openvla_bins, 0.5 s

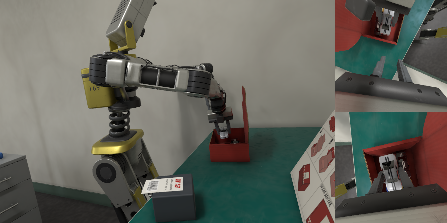R 272 97 1033, 30 85 43, 93 -17 -32, 41. L 242 -23 1144, 19 98 0, -94 18 30, 33. Base. Camera 379, -13 -98 -16

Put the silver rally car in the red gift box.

129 168 143 113 126 150 72 128 128 128 128 128 128 77 128 128 128
